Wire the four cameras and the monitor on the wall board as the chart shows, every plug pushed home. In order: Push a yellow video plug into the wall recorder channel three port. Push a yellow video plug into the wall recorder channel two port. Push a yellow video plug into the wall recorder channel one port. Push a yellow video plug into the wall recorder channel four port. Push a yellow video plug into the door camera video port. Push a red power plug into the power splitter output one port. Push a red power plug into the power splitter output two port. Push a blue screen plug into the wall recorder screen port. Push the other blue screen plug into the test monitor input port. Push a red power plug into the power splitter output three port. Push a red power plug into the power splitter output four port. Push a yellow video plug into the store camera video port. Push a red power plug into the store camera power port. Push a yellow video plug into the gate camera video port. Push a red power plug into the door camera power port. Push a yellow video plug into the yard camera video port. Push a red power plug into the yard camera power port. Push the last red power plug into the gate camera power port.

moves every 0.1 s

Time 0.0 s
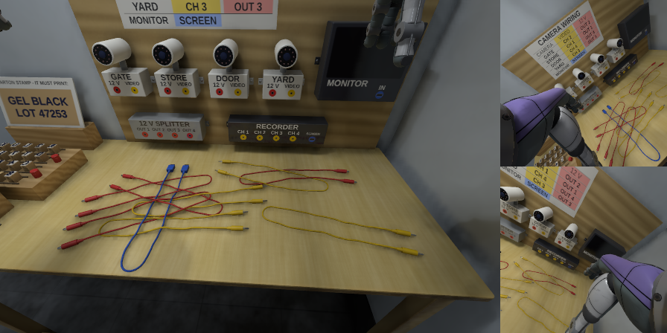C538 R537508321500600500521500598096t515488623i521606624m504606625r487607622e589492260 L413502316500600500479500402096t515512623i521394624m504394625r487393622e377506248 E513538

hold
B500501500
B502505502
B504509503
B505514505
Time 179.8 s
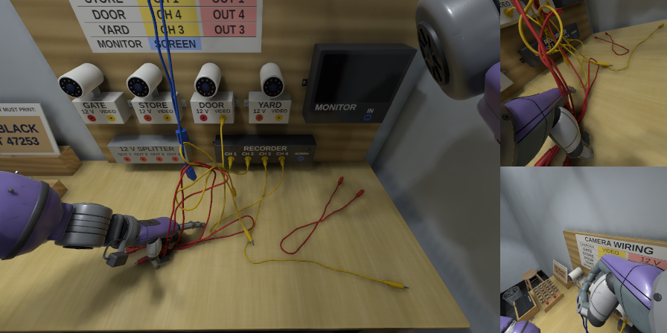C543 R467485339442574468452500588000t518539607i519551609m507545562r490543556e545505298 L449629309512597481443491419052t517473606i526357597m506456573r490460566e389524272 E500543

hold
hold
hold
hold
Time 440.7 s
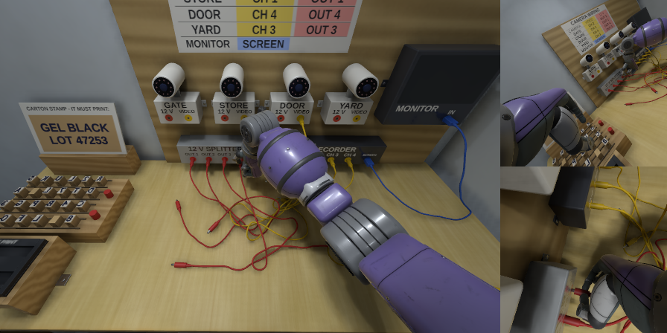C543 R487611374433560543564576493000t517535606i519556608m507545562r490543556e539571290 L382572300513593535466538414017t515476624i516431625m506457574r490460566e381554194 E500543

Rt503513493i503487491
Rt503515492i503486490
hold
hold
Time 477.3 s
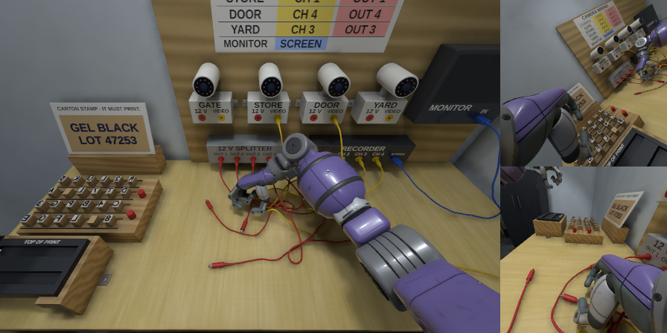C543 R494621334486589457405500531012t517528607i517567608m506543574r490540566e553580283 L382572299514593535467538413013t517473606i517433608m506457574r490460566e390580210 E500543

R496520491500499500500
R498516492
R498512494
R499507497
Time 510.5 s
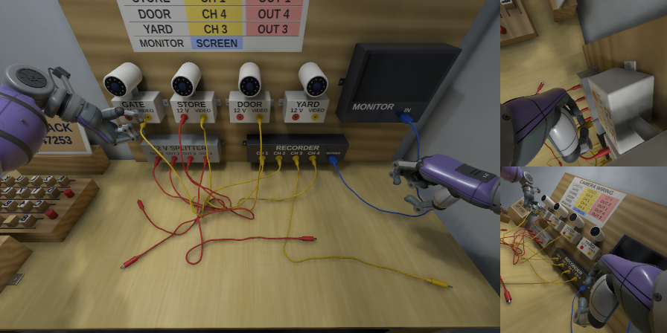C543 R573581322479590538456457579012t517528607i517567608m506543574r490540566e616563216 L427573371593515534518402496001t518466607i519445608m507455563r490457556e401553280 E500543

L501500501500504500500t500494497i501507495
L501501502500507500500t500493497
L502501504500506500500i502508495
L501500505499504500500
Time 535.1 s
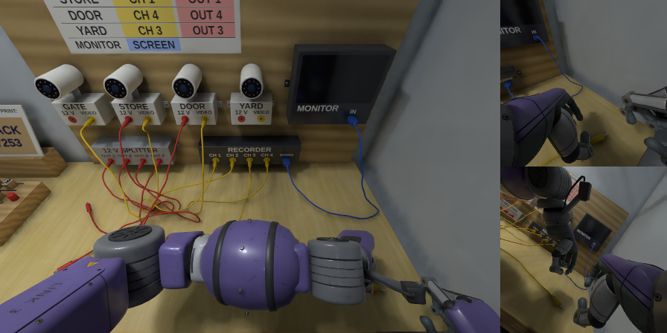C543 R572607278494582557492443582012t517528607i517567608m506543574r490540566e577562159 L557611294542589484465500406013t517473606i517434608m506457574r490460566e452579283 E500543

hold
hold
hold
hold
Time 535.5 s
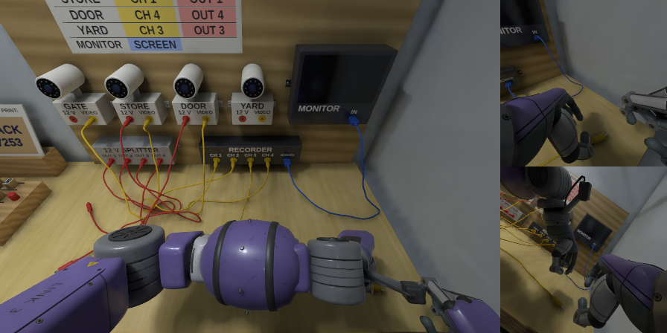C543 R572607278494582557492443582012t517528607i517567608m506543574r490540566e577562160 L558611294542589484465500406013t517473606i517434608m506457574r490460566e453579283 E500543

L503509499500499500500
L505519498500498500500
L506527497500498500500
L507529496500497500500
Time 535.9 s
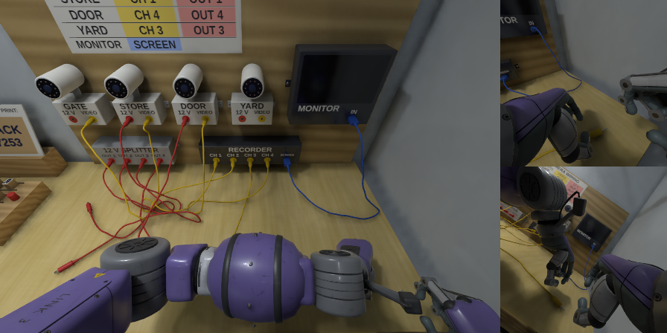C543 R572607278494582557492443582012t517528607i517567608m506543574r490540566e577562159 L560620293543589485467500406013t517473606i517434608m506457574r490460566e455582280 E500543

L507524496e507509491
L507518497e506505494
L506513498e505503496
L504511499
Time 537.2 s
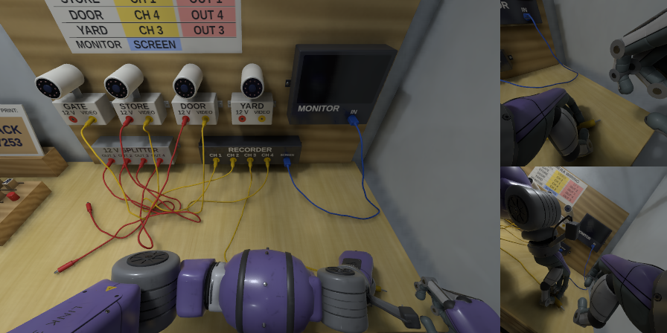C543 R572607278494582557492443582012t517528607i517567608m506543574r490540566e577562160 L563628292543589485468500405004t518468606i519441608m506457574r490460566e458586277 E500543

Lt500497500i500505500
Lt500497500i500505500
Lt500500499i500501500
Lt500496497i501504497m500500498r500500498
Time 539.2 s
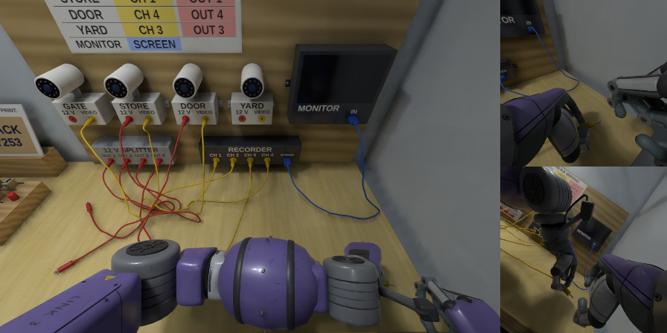C543 R572607278494582557492443582012t517528607i517567608m506543574r490540566e577562159 L563618291543589485468500405001t518466606i519444608m506455563r490457556e459583279 E500543

L500500500
hold
L499494500500499500500
L499483501
L497469505496494500500e504483513
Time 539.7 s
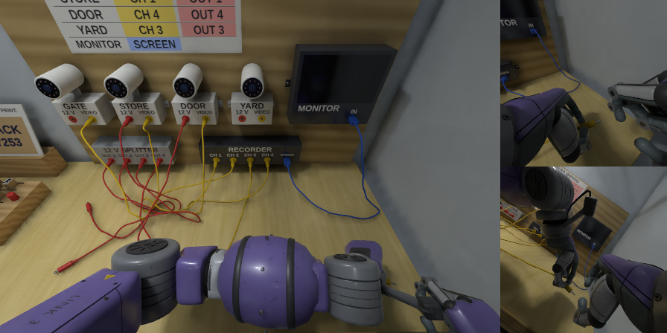C543 R572607278494582557492443582012t517528607i517567608m506543574r490540566e577562159 L563616292543589486469500405001t518466606i519444608m506455562r490457556e459582280 E500543

L493457509490486501500e507468524
L489448513486481502500t500495497e508454531
L487446516484478502500t500494497i501506497e506445531
L484450519484477500500t500493496i501507496e499445527
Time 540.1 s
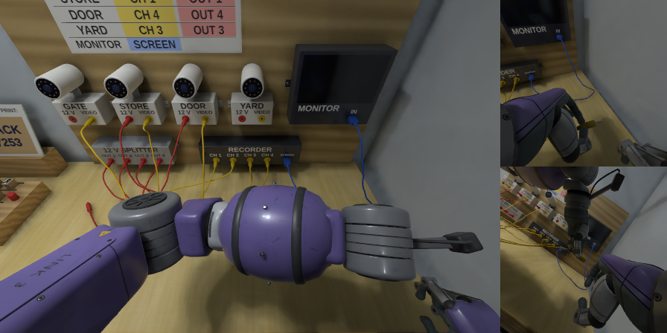C543 R572607278494582557492443582012t517528607i517567608m506543574r490540566e577562159 L559594297547586481495481402001t518465606i519444608m506455562r490457556e461564292 E500543

L479458523484477498500t501492496e489453521
L475467528484477496500t502491495i502509495e481473512
L471475533484477493500t502490495e475491505
L468485535485477491500e471503500
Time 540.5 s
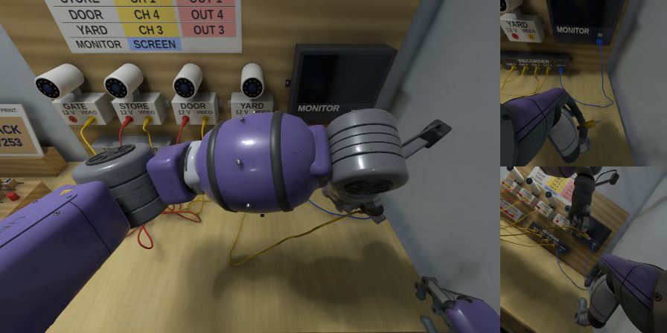C543 R572607278494582557492443582012t517528607i517567608m506543574r490540566e577562159 L548579308559578480526458413001t518465606i519444608m506455562r490457556e454551298 E500543

L465490538485477490500t501491496
L465493539486478490500t500494498i500506497
L465495539486477490500t500495498
L464494539486477490500t501494497i501507497
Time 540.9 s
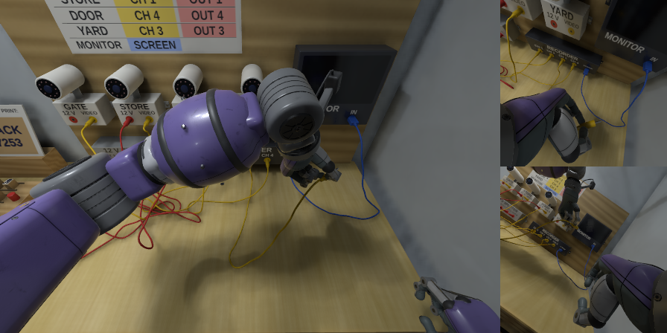C543 R572607278494582557492443582012t517528607i517567608m506543574r490540566e577562160 L534575325576563488544435437001t517465606i519444608m506455562r490457556e441555296 E500543

L465494538487477490500t501492496i501508496
L465495537487477490500t501491496
L467495536487477489500t501490495i502510494
L470496533488477488500t501489495
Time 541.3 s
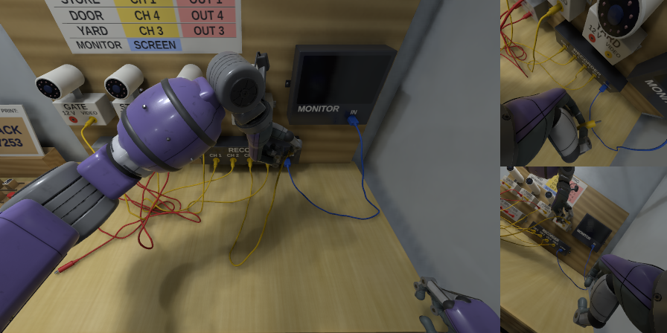C543 R572607278494582557492443582012t517528607i517567608m506543574r490540566e577562160 L521572340586551502549420464001t518465606i519444608m506455562r490457556e433558294 E500543

L474497529490477487500
L479499522492477486500
L482500518493477485500i502511494
L487503519495480487500
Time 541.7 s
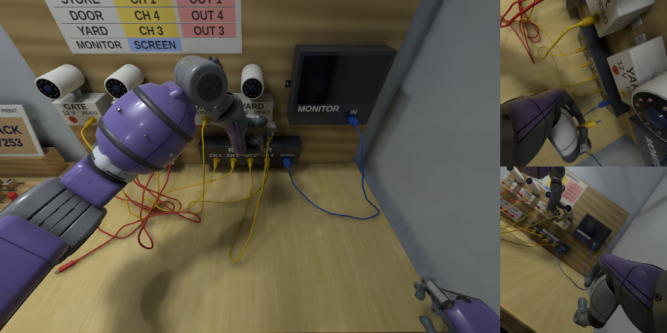C543 R572607278494582557492443582012t517528607i517567608m506543574r490540566e577562160 L509570354590532531535406496000t517465606i519444608m506455562r490457556e428563290 E500543

L491507525496485491500t501493497i501508496
L495508526498491495500t501494497i501507496
L498506523500496498500t501495498i501506497
L499504516i501505497
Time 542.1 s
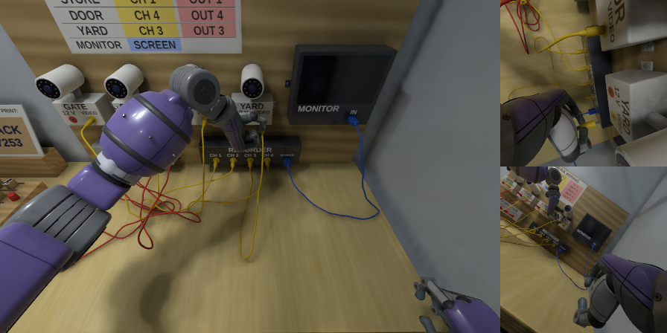C543 R572607278494582557492443582012t517528607i517567608m506543574r490540566e577562160 L506573365587525543526404504001t517465606i519444608m506455562r490457556e430565290 E500543

L500502508500500500500
hold
hold
L500500500
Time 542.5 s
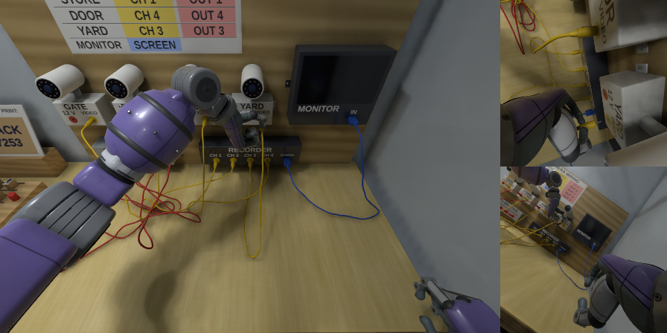C543 R572607278494582557492443582012t517528607i517567608m506543574r490540566e577562160 L506573367587525543526404504001t517465606i519444608m506455562r490457556e431564291 E500543

hold
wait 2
L500500504500499500500t501494497i501506497
L500500508500498500500i501507496
L501499508t501493496
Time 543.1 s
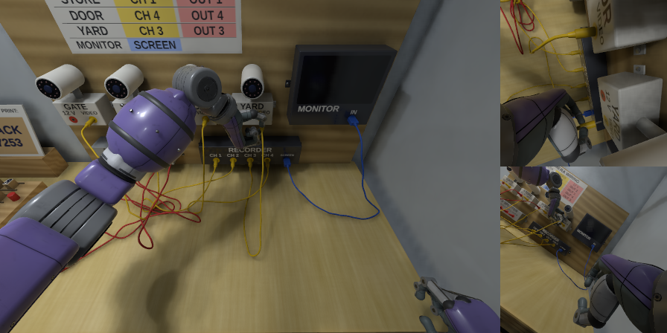C543 R572607278494582557492443582012t517528607i517567608m506543574r490540566e577562160 L506573368586525544526404504001t517465606i519444608m506455562r490457556e432564291 E500543

L500499507500499500500t501493497
L500500507
L500500506
hold
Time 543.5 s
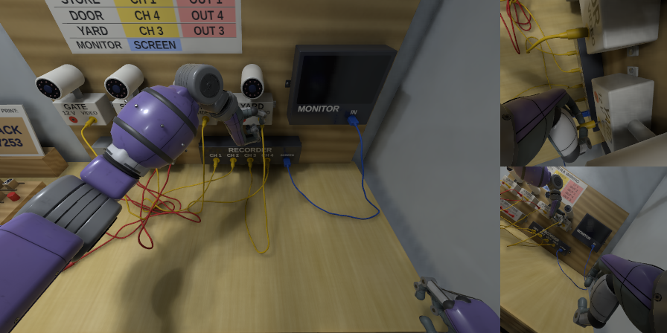C543 R572607278494582557492443582012t517528607i517567608m506543574r490540566e577562160 L506573371586525545526404505001t517465606i519444608m506455562r490457556e434562292 E500543

hold
Lt502491496i502509495
Lt502490495i502510494
Lt502488494i502512493
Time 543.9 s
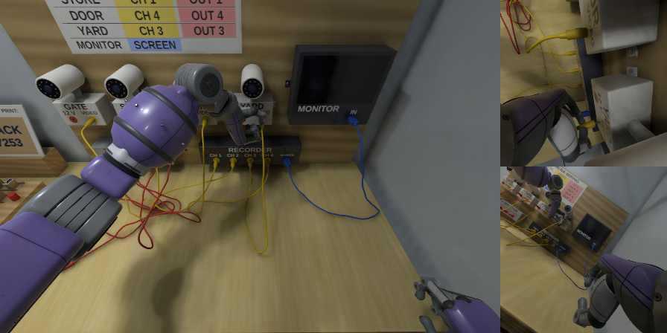C543 R572607278494582557492443582012t517528607i517567608m506543574r490540566e577562160 L506573372586525545526404505001t517465606i519444608m506455562r490457556e434562292 E500543

Lt503487493i503513492
Lt502486492i502514491
Li500515489
Lt503488494i502513492
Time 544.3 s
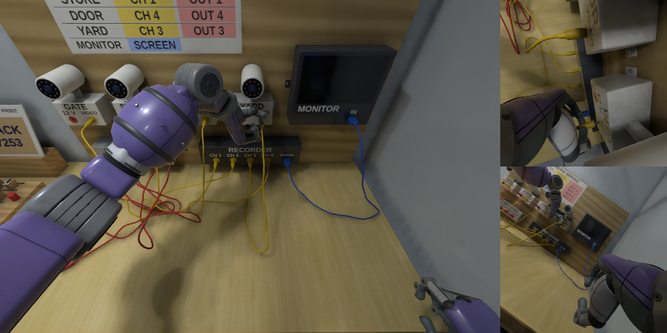C543 R572607278494582557492443582012t517528607i517567608m506543574r490540566e577562160 L506573372586525545526404505000t517464606i519444609m506455562r490457556e434562292 E500543

Lt502493496i501509494
Lt502491496i501510494
Lt502489495i502511493
Lt502492496i502508495
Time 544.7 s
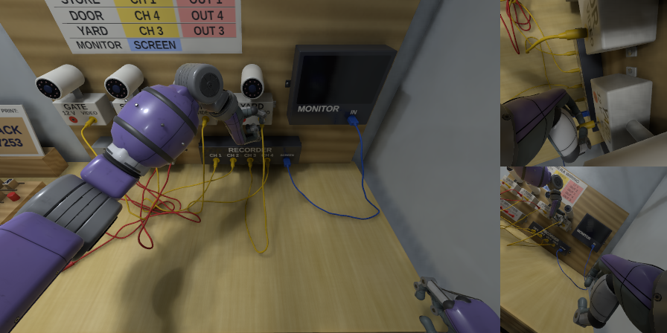C543 R572607278494582557492443582012t517528607i517567608m506543574r490540566e577562160 L506573372586525545526404505000t517465606i518444608m506455562r490457556e434562292 E500543

L500500501
L500500503t503491496i502510494
L500500505t503489494i502512492
L500499506t503487493i502513491
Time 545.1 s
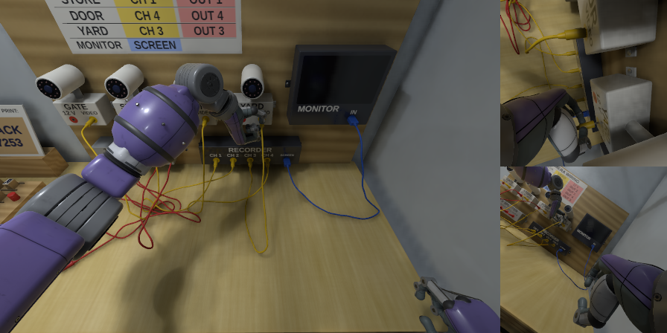C543 R572607278494582557492443582012t517528607i517567608m506543574r490540566e577562160 L506573372586525545526404505001t517465606i519444608m506455562r490457556e434562293 E500543

L500499507t503485492i502515490
L500499507t503483491i504516489
L499499507t504482490i504517488
L499498508
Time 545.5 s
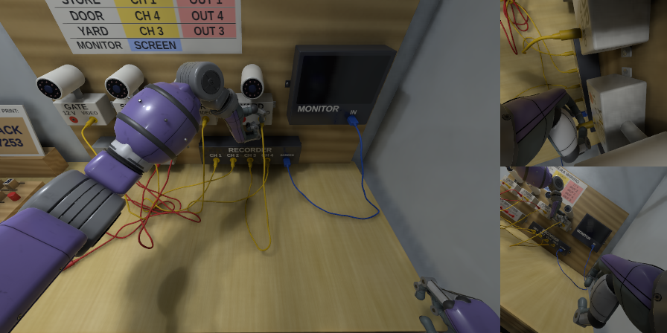C543 R572607278494582557492443582012t517528607i517567608m506543574r490540566e577562160 L506573374586525545526404505000t516464606i518444608m506455562r490457556e435561293 E500543

L499498509
hold
hold
hold
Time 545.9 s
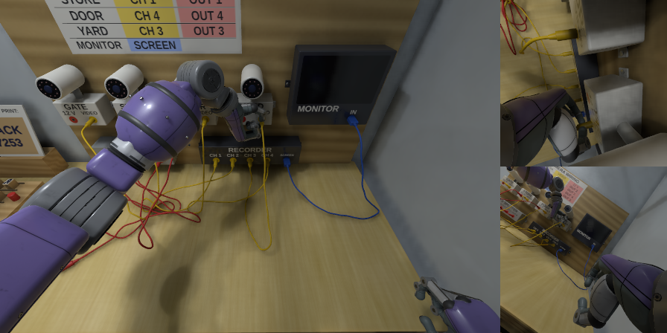C543 R572607278494582557492443582012t517528607i517567608m506543574r490540566e577562160 L506573375586526545526404505000t516464606i518443608m506455562r490457556e436560294 E500543

hold
L499498506
hold
L499498507
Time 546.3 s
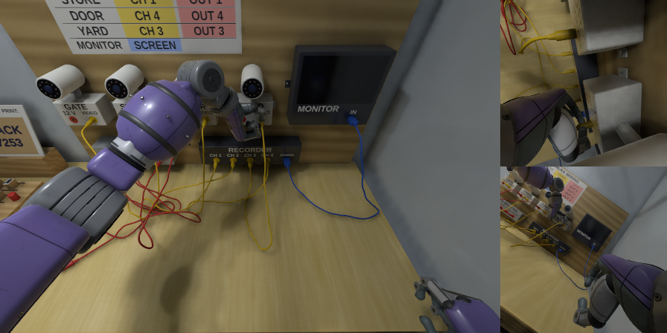C543 R572607278494582557492443582012t517528607i517567608m506543574r490540566e577562160 L506573375586526545526404505000t516464606i518443609m506455562r490457556e436560294 E500543

L499498507
hold
L498498507
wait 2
L499499504t503492496i502510494
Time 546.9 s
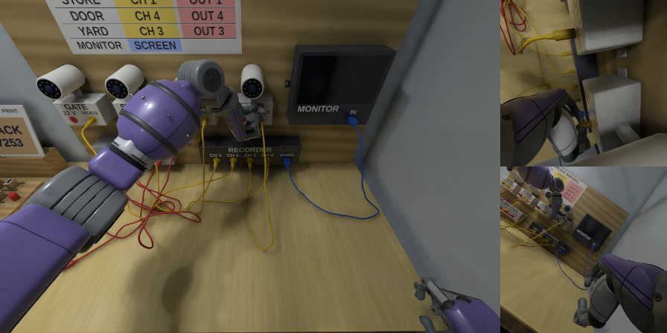C543 R572607278494582557492443581012t517528607i517567608m506543574r490540566e577562160 L506573376586525545526404505000t516464606i518443609m506455562r490457556e437560294 E500543

L500500501500500500500t501500500i500501500
L500500500t500501500i500499500
L499499500t500502500i500498500
L494498495t500502500i500498500
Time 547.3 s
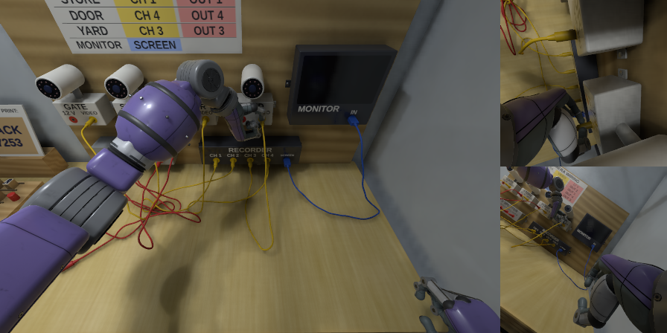C543 R572607278494582557492443582012t517528607i517567608m506543574r490540566e577562160 L505573375586525545526404505003t516465606i518441609m506455562r490457556e436560294 E500543

L488495489t500503500i500497500
L484490480t500508501i499491499m500501504r500502504e476504493
L482485472t501506501i499493499m500502507r500503506
L481482465502502502500m500501508r500503507
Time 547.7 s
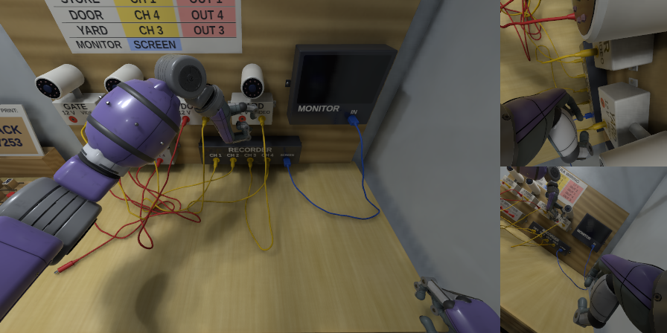C543 R572607278494582557492443582012t517528607i517567608m506543574r490540566e577562160 L498568365586526545526404504012t517472607i517434608m506456568r490459560e427562290 E500543

L479482461506505504500m500501507r500501506
L474491465512511508500m500500505
L469501470517515512500r500500503
L468506473520517514500
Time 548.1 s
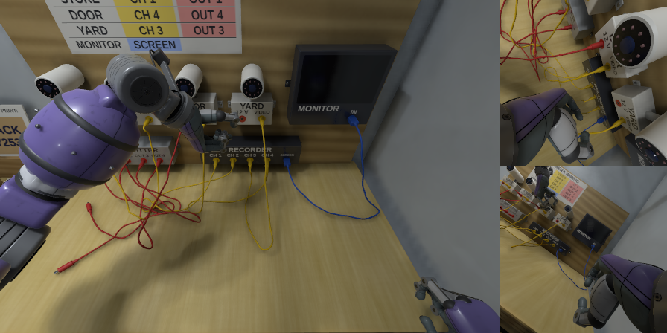C543 R572607278494582557492443582012t517528607i517567608m506543574r490540566e578562160 L487565350588530536539410480013t517473607i517433608m506457573r490460565e412564282 E500543

L469508476521517515500m500500501
L469509476521517515500
L469508476521517514500e460494463
L469508476521517514500e461489460
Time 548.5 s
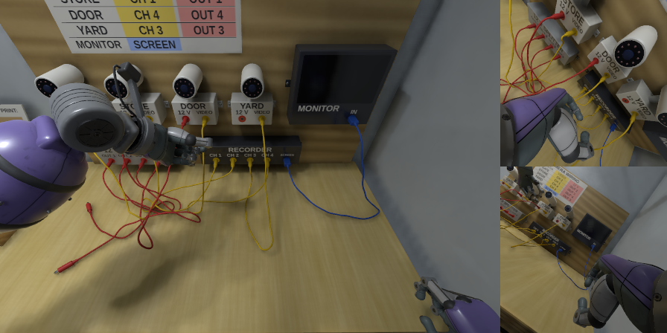C543 R572607278494582557492443582012t517528607i517567608m506543574r490540566e577562160 L475568340588539526547429447013t517473607i517433608m506457574r490460566e395564267 E500543

L470508476520516514500
L470508476520516514500
L469508476521517515500
L468508476521517515500
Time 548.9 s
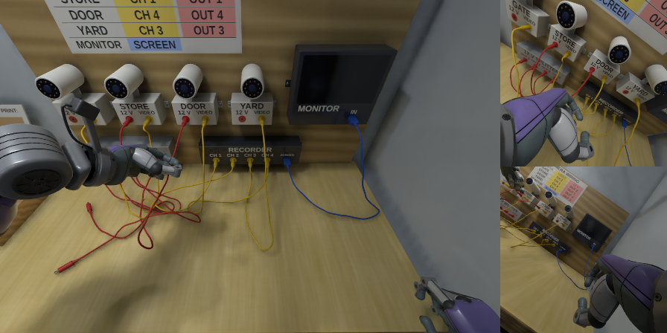C543 R572607278494582557492443582012t517528607i517567608m506543574r490540566e577562160 L460573328583553518541466415013t517473607i517433608m506457574r490460566e380556247 E500543

L469508476521516514500
L470508476521516514500
L471508476521516514500
L473506477519515513500
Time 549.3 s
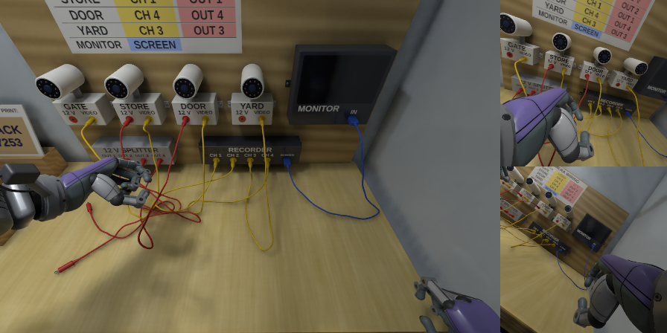C543 R572607278494582557492443582012t517528607i517567608m506543574r490540566e578562160 L448577319575564518526498403013t517473607i517433608m506457574r490460566e371533229 E500543

L474506478518515512500
L477506480516513511500
L479506481514512510500
L481507482512511509500
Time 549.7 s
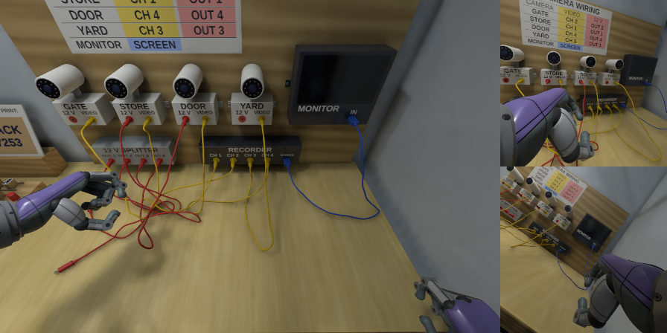C543 R572607278494582557492443582012t517528607i517567608m506543574r490540566e577562160 L436580309566572521501527404013t517473607i517433608m506457574r490460566e372522218 E500543

L479508481513511510500
L475508478517514512500
L471509475520516514500
L471511475520517514500
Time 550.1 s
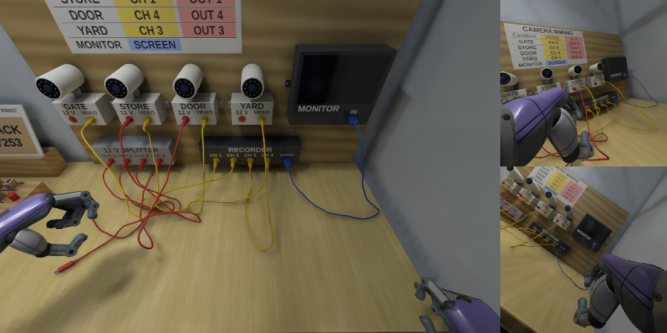C543 R572607278494582557492443582012t517528607i517567608m506543574r490540566e577562160 L424583299556578528475549417013t517473607i517433608m506457574r490460566e373525205 E500543

L472511478518519514500
L473511481516520514500
L473512484514522514500
L474513487512524514500
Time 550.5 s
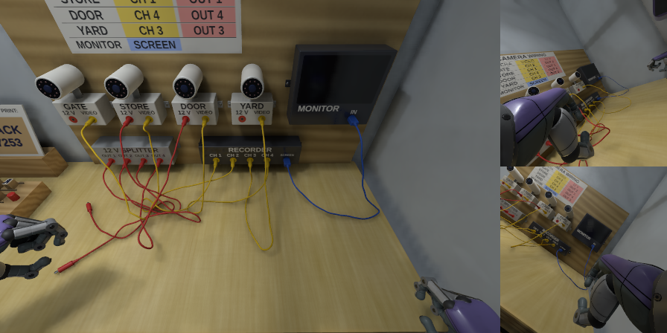C543 R572607278494582557492443582012t517528607i517567608m506543574r490540566e577562160 L414588292549581532445557439013t517473607i517433608m506457574r490460566e374526201 E500543

L477513492509525514500
L481513497506526514500
L483513501503527514500
L485514504500527514500
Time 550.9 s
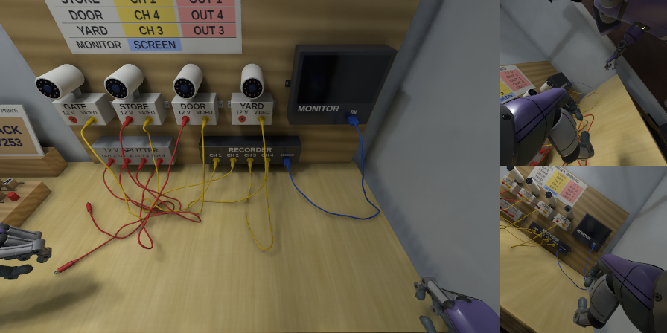C543 R572607278494582557492443582012t517528607i517567608m506543574r490540566e577562160 L404594289542588522416547473013t517473607i517433608m506457574r490460566e372528212 E500543

L489513508498526514500
L491514512495527514500
L493514515493526515500
L495513517492525515500
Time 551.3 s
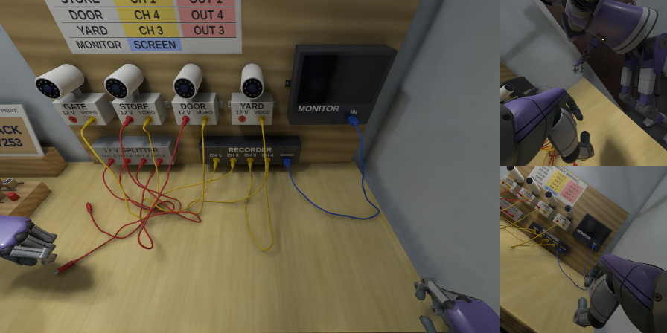C543 R572607278494582557492443582012t517528607i517567608m506543574r490540566e577562159 L398601293526597500404525512013t517473607i517433608m506457574r490460566e372533230 E500543

L497513517491525515500e511511553
L497514517491525515500e515508552
L497514517492525515500
L497515516491526515500
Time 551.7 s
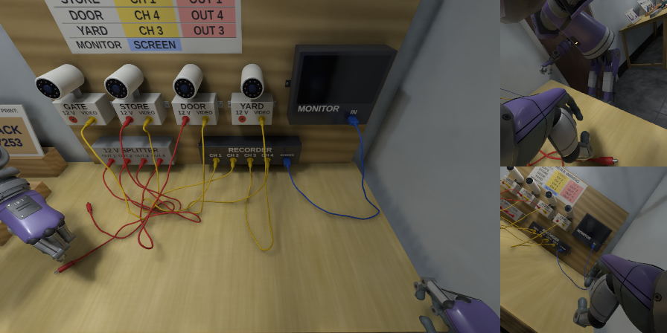C543 R572607278494582557492443582012t517528607i517567608m506543574r490540566e577562160 L396606298504599483409511541013t517473607i517433608m506457574r490460566e377538252 E500543

L498514515491525515500
L498514514492524514500
L499514512494520512500
L499515508496513508500
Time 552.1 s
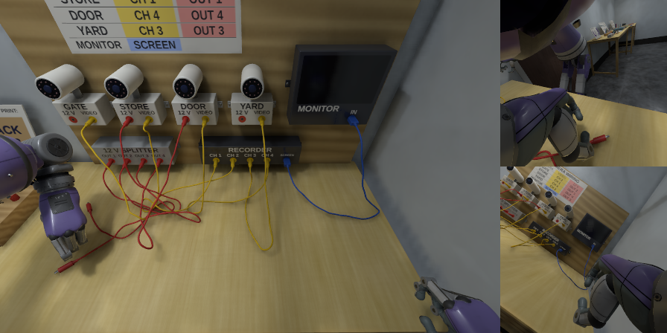C543 R572607278494582557492443582012t517528607i517567608m506543574r490540566e577562159 L393613304476594474429501570013t517473607i517433608m506457574r490460566e387541269 E500543

L500513504498506504500
L500508501500503502500
hold
L500501500500500500500
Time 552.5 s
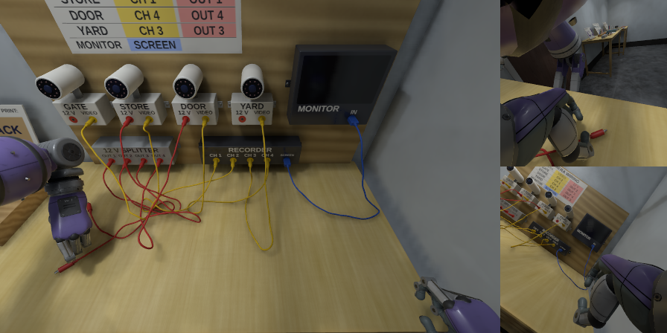C543 R572607278494582557492443582012t517528607i517567608m506543574r490540566e577562160 L393616304472593475432500573013t517473607i517433608m506457574r490460566e390543272 E500543

hold
hold
hold
L498511498499500501500
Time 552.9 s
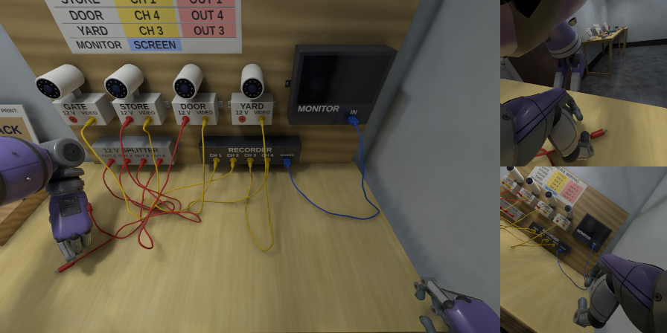C543 R572607278494582557492443582012t517528607i517567608m506543574r490540566e577562160 L393617304472593474432500573013t517473607i517433608m506457574r490460566e390543272 E500543

L495521495498500502500
L494523494498501502500
L494521494498501502500
L495517495
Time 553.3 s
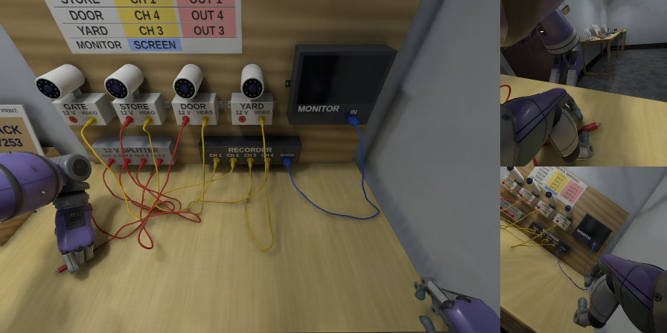C543 R572607278494582557492443582012t517528607i517567608m506543574r490540566e577562160 L390626302469591471432500574013t517473607i517433608m506457574r490460566e393548274 E500543

L496513496
L498507498
hold
hold
Lt500495500i501505500
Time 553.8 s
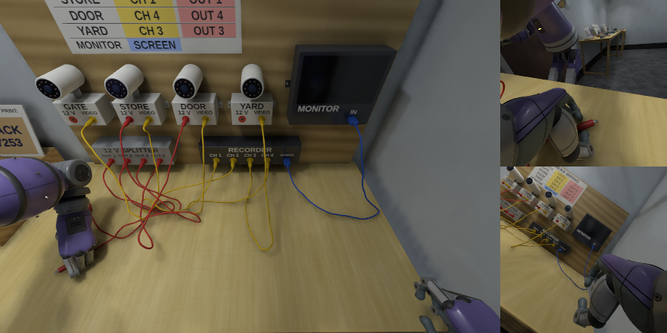C543 R572607278494582557492443582012t517528607i517567608m506543574r490540566e577562160 L389628301469591472432500574012t518472606i517433608m506457574r490460566e394550274 E500543

hold
Li501505500
Li500505500
Li500505500
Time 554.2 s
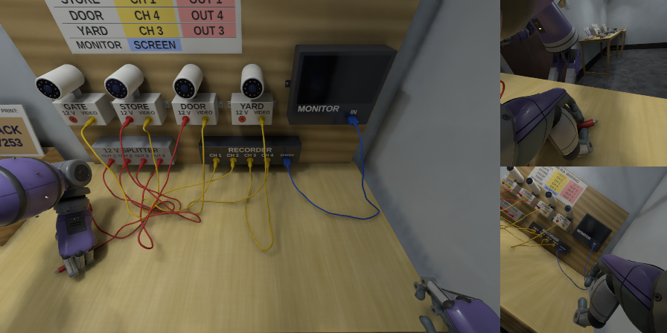C543 R572607278494582557492443582012t517528607i517567608m506543574r490540566e577562160 L389629301469591472432500574004t518468606i518440608m506457574r490460566e394550274 E500543

Lt499499500i500505500
Lt500497500i501505500
Lt500496500i501505500
Lt500499499i500502499
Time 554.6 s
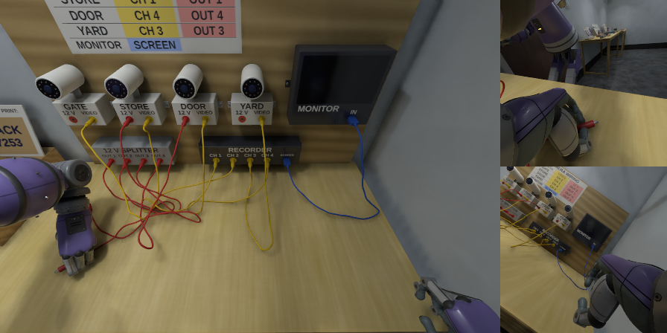C543 R572607278494582557492443582012t517528607i517567608m506543574r490540566e577562160 L389628301469591472432500574001t518467607i519444608m506457574r490460566e394550274 E500543

Lt500495497i501505497m500500498r500500498
Lt501491495i502508494m500500497r500500497
Lt501490495i502509494m500500497
Lt501493497i501507497m500500497r500500497
